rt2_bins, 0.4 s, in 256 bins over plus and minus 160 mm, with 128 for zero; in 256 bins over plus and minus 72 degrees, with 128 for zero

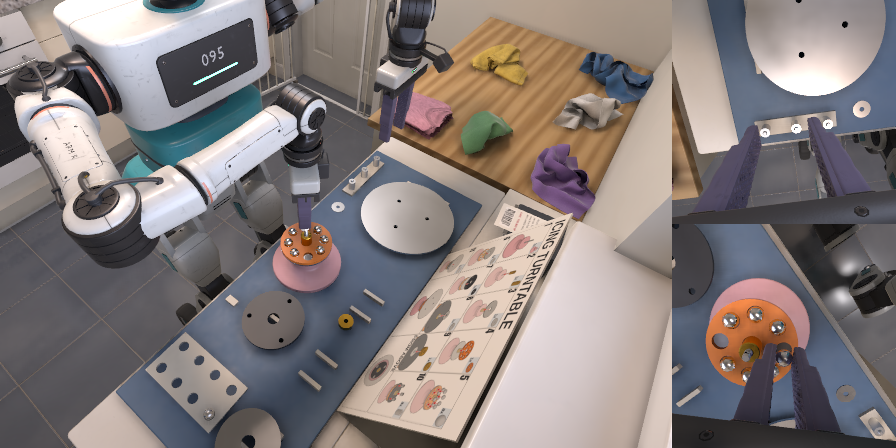R 377 -15 124, 0 0 -100, -74 67 0, 17. L 380 269 186, 0 0 -100, 6 -100 0, 50. Base. Camera 735 -376 746, -38 49 -78, 76 65 4

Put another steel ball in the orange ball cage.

0 128 128 124 128 128 128 225 128 128 128 128 128 128 155 128 128 128
